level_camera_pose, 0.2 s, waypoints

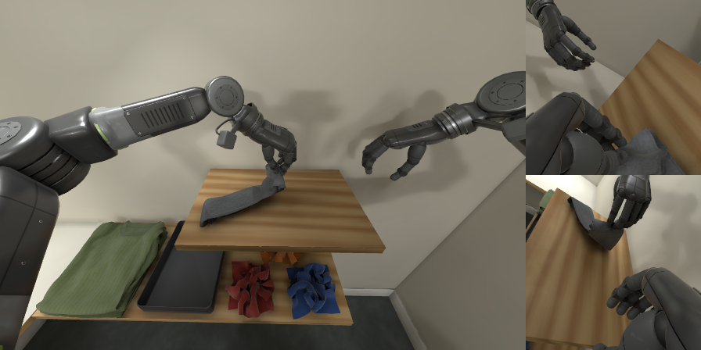R 300 251 364, -12 99 5, -93 -13 34, 44, tips 15 17 125, 21 77 125, 4 76 126, -12 77 122, -28 79 109. L 45 257 388, 10 97 24, -99 8 7, 0, tips 16 -38 126, 22 -54 127, 3 -53 126, -13 -47 121, -27 -49 109. Base. Head 0 35. Camera 707, 0 58 81, 100 0 0
R575563341488599505407487534044t500500500i500500500m500500500r500500500l500500500 L511564347510597524401508507000t500500500i500500500m500500500r500500500l500500500 B500500500 E500500

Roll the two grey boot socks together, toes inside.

Ri499499500l501501500 L516568348511598518401509513000t501475490i498514493m501508496
